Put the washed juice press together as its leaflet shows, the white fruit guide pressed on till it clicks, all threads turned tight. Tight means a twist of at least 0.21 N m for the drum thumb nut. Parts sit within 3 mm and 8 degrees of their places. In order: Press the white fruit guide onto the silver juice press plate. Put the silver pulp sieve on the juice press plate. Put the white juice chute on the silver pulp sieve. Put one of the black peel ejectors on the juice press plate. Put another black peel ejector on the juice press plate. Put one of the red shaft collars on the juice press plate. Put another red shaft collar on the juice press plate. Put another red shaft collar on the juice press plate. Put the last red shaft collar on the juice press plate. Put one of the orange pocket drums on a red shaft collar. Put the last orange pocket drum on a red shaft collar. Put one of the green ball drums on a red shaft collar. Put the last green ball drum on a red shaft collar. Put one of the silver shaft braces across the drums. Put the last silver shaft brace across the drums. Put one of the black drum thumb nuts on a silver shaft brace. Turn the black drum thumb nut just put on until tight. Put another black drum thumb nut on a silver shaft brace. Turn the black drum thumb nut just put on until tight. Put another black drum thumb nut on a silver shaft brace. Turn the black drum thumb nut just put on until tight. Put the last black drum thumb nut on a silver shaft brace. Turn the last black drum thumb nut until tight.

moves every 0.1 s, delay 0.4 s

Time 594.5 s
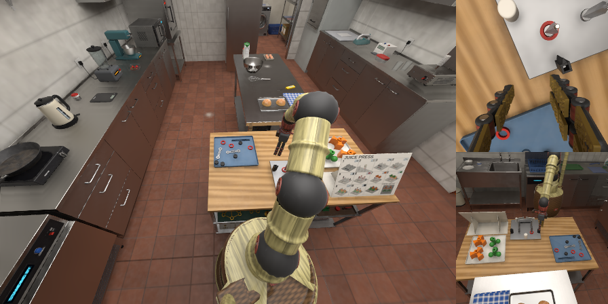C552 R586703415500600499468499405053e564567335

R458500539
R460502537
R463505535501499501500
R469513529
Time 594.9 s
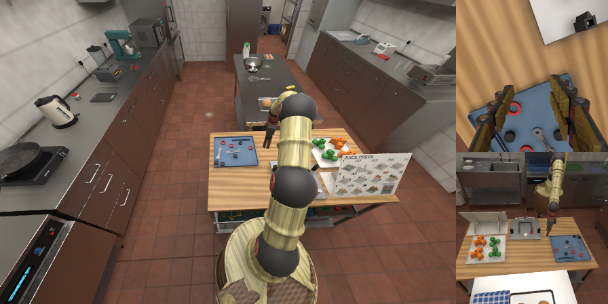C552 R570704431500600499469499405053e556574344

R477522521
R486530512
R494534504502500500500
R499536500
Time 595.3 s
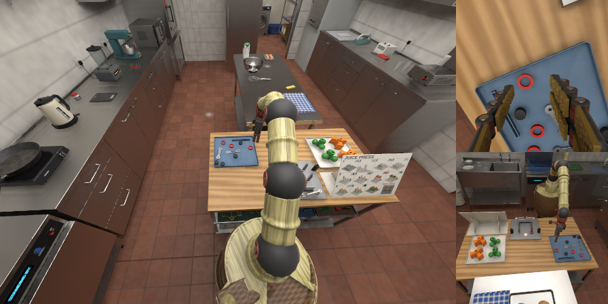C552 R555706446500600499470499405053e549584353

R500537497
R500533498
R500525499
R500514499
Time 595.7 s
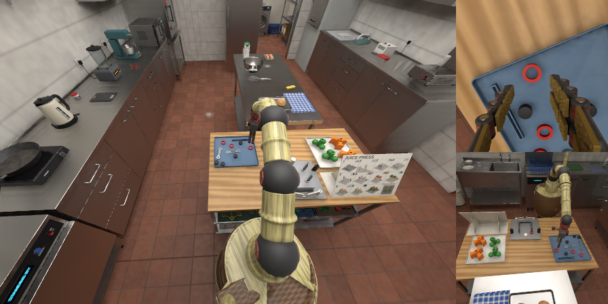C552 R550718451500600499471499404053e546595359

R500506498
hold
hold
hold
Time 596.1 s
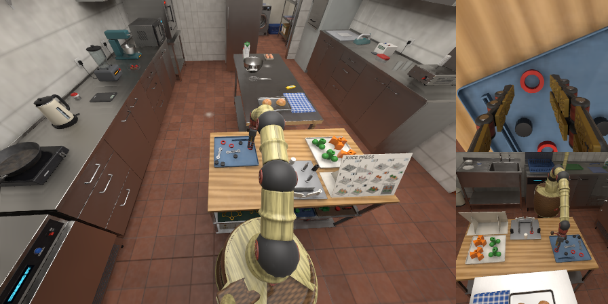C552 R550731451500600500471500404053e546603362

hold
R499506499
R499514499
R499518498499499500500
R500515498
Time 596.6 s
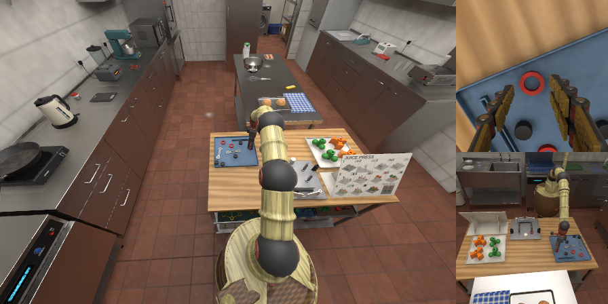C552 R550732451500600500471500404053e546604362

R500507499
R500501498
hold
hold
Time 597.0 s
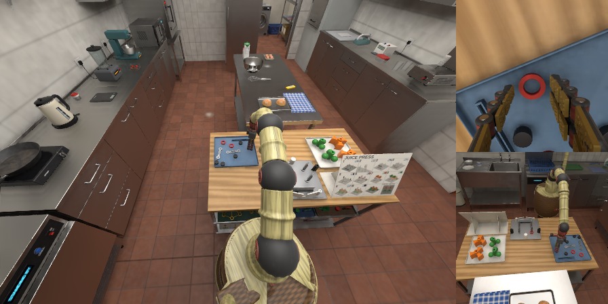C552 R549737451500600499471499404053e546608364

hold
R499499499500500500460
R499499499500500500460
R500498498501500500460
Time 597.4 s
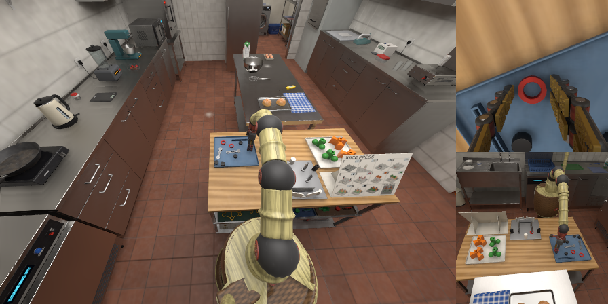C552 R550740451500600499471499404053e546609364

R500497498
R500497498500500500460
R499498499500500500460
R499499499500500500490
